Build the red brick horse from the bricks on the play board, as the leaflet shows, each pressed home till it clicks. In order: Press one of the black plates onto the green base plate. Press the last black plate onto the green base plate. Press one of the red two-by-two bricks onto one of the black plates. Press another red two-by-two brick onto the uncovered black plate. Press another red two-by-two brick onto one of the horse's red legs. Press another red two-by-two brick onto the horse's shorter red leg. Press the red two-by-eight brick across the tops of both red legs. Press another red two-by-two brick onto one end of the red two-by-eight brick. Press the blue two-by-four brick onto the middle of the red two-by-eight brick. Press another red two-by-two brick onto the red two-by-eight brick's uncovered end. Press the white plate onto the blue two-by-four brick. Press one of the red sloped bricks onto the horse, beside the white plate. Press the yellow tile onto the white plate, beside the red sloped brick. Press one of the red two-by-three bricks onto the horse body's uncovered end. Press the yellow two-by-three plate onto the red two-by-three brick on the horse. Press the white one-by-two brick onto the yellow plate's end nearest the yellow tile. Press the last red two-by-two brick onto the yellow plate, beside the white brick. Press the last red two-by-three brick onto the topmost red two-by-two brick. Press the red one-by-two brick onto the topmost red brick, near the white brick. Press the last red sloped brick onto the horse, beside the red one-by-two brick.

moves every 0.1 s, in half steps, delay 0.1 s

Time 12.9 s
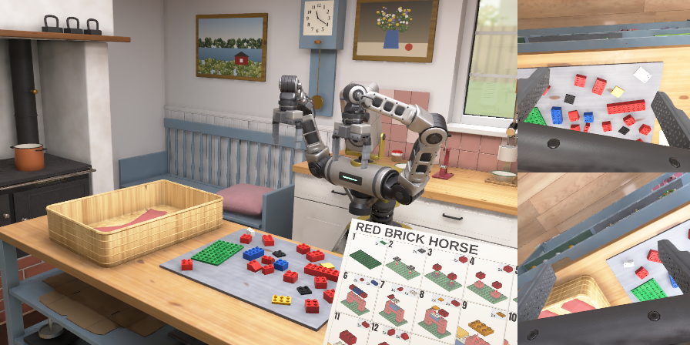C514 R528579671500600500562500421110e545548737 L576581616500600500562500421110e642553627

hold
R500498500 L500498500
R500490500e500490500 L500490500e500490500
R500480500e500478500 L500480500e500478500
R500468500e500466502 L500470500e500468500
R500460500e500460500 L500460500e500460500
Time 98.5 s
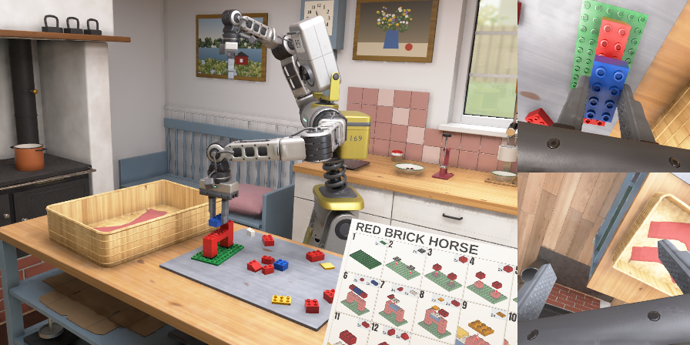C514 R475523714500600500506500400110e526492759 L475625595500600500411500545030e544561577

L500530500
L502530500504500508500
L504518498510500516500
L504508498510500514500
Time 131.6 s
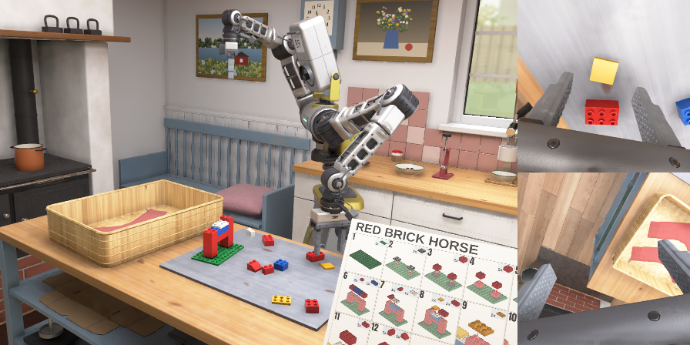C514 R474523714500600500506500400110e526492759 L558640577500600500406500467064e602530590

hold
hold
L498524500
L498546500
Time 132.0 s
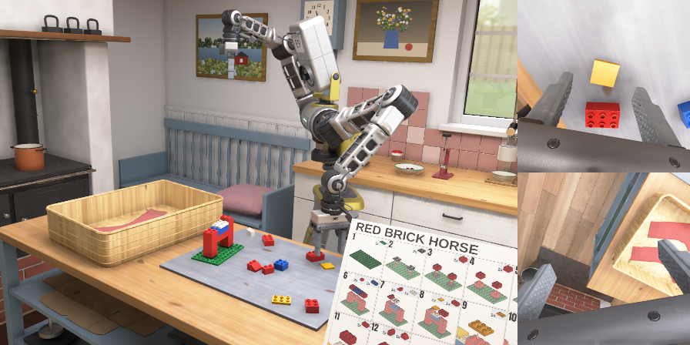C514 R475523714500600500506500400110e526492759 L558644577500600500405500467064e601531589

L500550500
L500538500
L500522500
Le502508498
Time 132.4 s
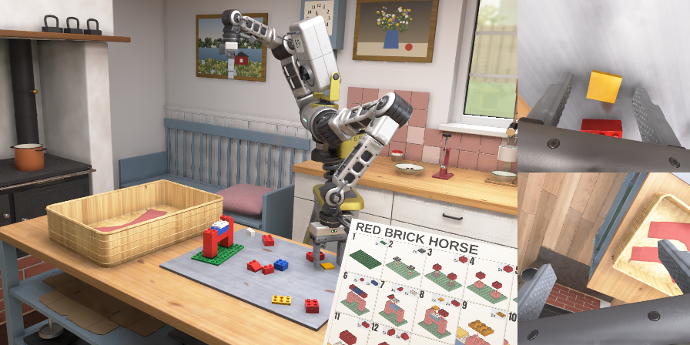C514 R474523714500600500506500400110e526492759 L558651577500600500405501467064e597536585

hold
hold
L500500500500500500460
L500500500500500500460
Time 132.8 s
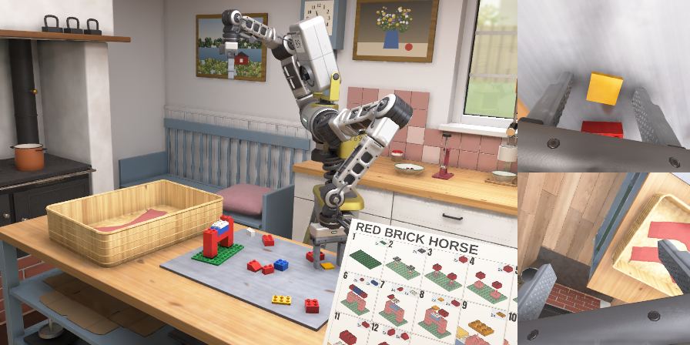C514 R474523714500600500506500400110e526492759 L558651577500600500405500467034e597536585

L500500500500500500460
L500500500500500500490
L500496500500500500490
L498478500500500500490
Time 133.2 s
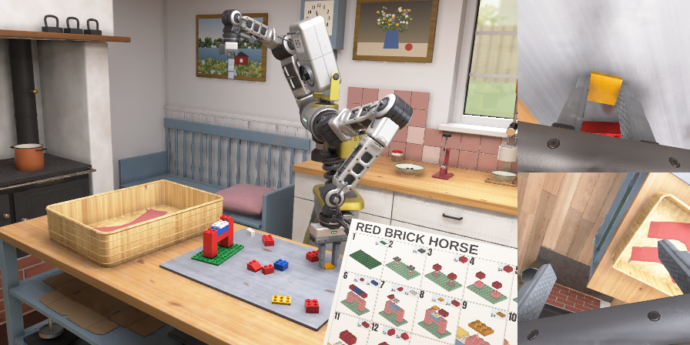C514 R474523714500600500506500400110e526492759 L558651577500600500405500467030e598536585

L492458502500502500500
L466452509500510500500
L434456519500518500500
L412464524500524500500
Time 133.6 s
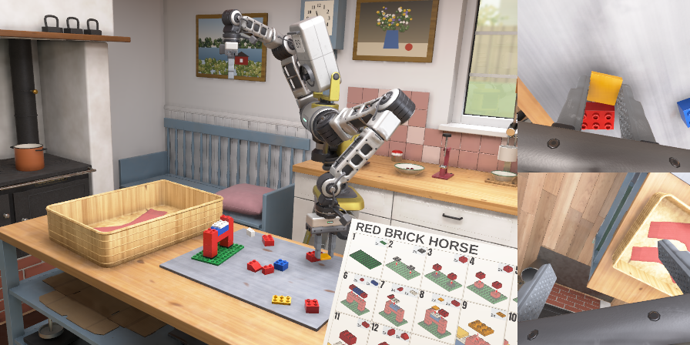C514 R475523714500600500506500400110e526492759 L551641578500600500403500474030e598533587

L405468526500526500500e470530475
L403470526500528500500
L403472526500528502500
L403472526500528502500
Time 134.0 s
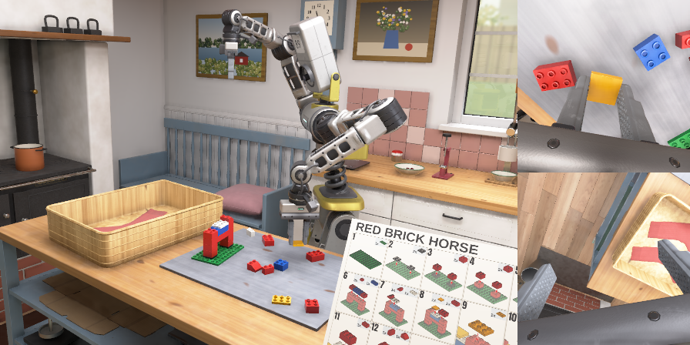C514 R475523714500600500506500400110e526492759 L530635584500600500400500494030e590540581

L403472526500528500500
L403470526500528500500
L403470526500528500500
L406472524500528500500
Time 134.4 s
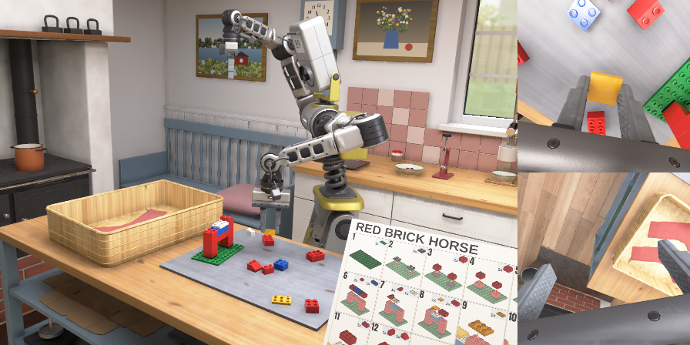C514 R475523714500600500506500400110e526492759 L509628590500600500401500515030e577552575

L405472526500528500500
L403470526500528502500
L406472524500526502500
L414476522500524500500e416540512
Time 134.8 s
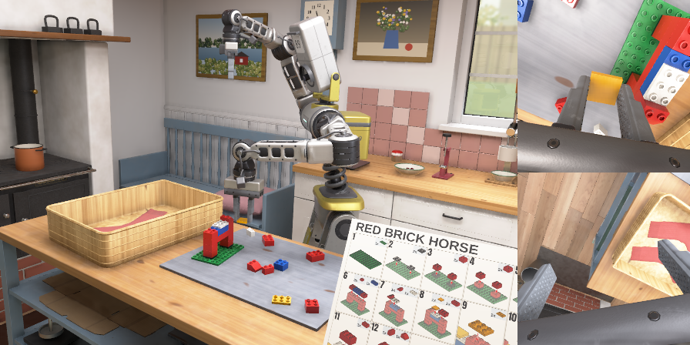C514 R474523714500600500506500400110e526492759 L489622595500600500406500535030e558565575

L426482521498520500500
L448496515498514502500
L472510507
L488510502
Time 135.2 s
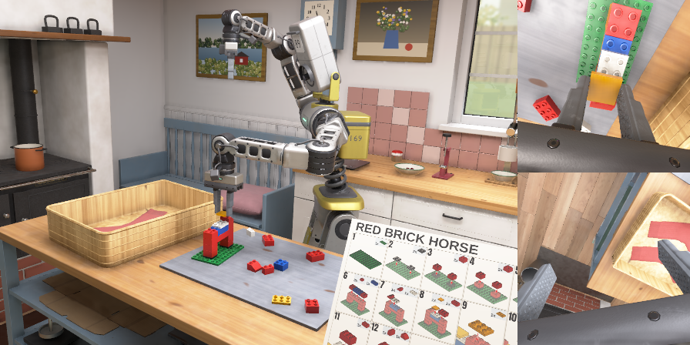C514 R474523714500600500506500400110e526492759 L477620598500600500411500545030e546569577

L496504502500500500500
hold
L500500500
L500502500
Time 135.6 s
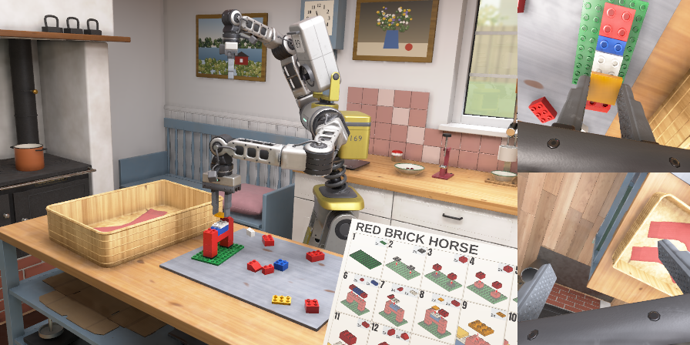C514 R474523714500600500506500400110e526492759 L477621598500600500411500545030e546570578

L500512500
L500522500504500500500
L502520500514500504500
L504514498524498508500
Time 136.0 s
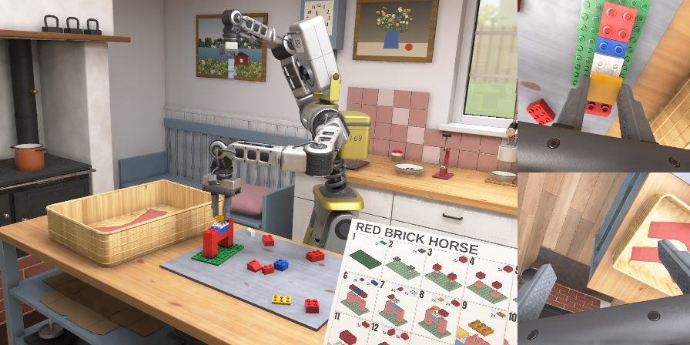C514 R474523714500600500506500400110e526492759 L477625598499600504411497545030e547570577

L502506498518498506500
L500504500
L498502504
L500502506
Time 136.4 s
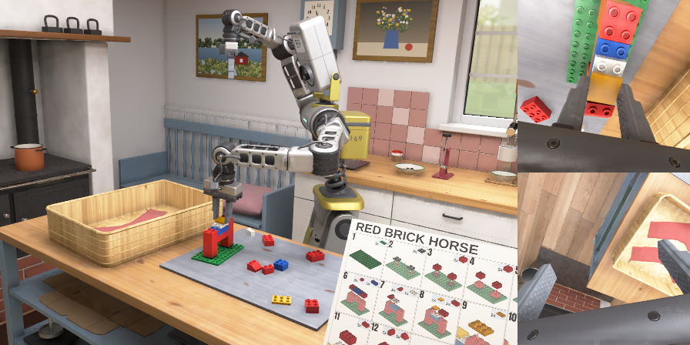C514 R474523714500600500506500400110e526492759 L477626599496599512411491544030e550570577

L500502504
L500502504
L498502504492500498500
L498502502486500496500
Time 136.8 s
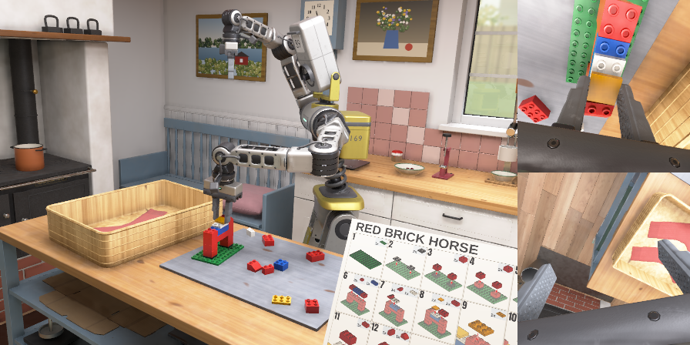C514 R475523714500600500506500400110e526492759 L477626599497600508410494544030e549570577

L500502500484500496500
L500504500486500496500
L502514498492500496500
L502522498498500496500
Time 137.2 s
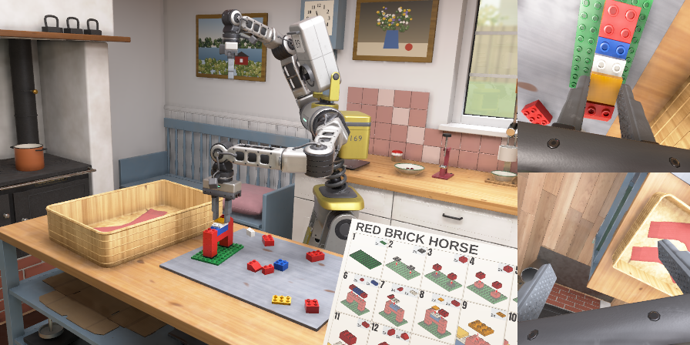C514 R475522714500600500506500400110e526492759 L477626599500600500410500544030e546571578

L504522498
hold
L502510498
L500504498500500500500
L500502498
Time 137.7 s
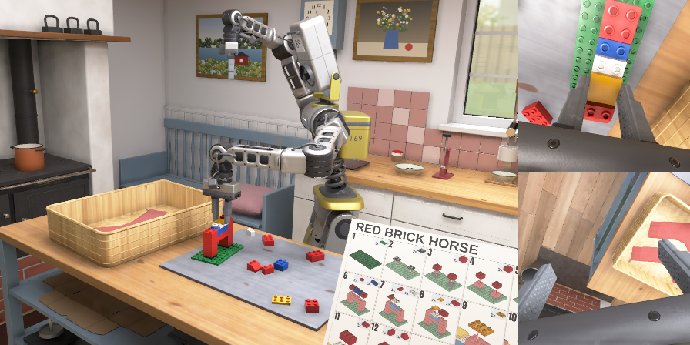C514 R475523714500600500506500400110e526492759 L477627599500600500410500544030e545572578

hold
hold
L500502500500500500533
hold
L500502500
